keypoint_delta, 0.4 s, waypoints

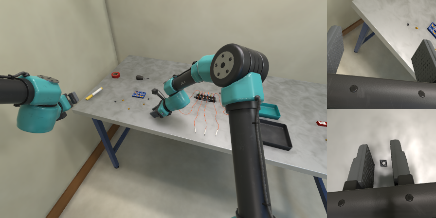R -50 633 632, -68 69 23, 31 -1 95, 25. L -395 409 466, -25 47 85, 91 -18 37, 94. Camera 655, 0 69 72, 100 0 0

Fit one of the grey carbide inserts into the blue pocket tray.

R500500500502500506498500494
